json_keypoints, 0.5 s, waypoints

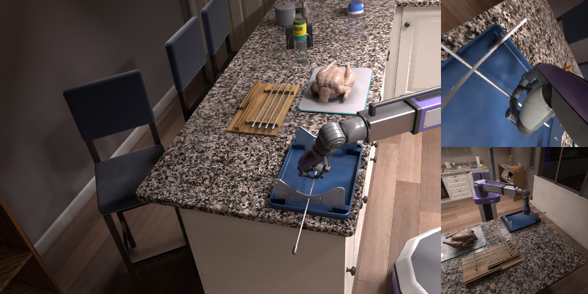R 488 476 57, -14 -28 -95, 95 23 -21, 0, tips 18 38 104, 20 52 102, 7 32 73, -8 29 66, -17 31 58. Base. Camera -77 1456 1072, 57 -57 -59, -77 -62 -16
{"arm": {"points": [505.3, 509.9, 171.0, 479.0, 474.0, 59.1, 497.9, 478.7, 54.9], "thumb": [18.1, 38.4, 104.1], "index": [20.3, 52.4, 102.5], "middle": [6.5, 32.3, 73.0], "ring": [-7.8, 28.9, 65.9], "little": [-16.9, 31.3, 58.2]}, "base": [0.0, 0.0, 0.000]}

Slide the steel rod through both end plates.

{"arm": {"points": [530.2, 431.6, 158.5, 497.7, 417.0, 43.5, 516.4, 422.6, 39.2], "thumb": [17.6, 41.9, 101.6], "index": [20.6, 49.4, 99.9], "middle": [6.5, 32.2, 72.8], "ring": [-7.9, 28.9, 64.3], "little": [-16.4, 31.4, 59.0]}, "base": [-0.1, 0.0, 0.000]}
